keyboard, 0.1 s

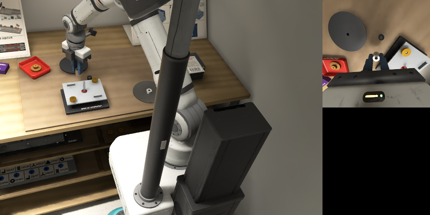R -230 903 1085, 0 100 0, 84 0 -55, 19. Base. Camera 981, 9 70 71, 99 -13 0

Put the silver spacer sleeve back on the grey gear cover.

> d5 r19 s13 q7 x19
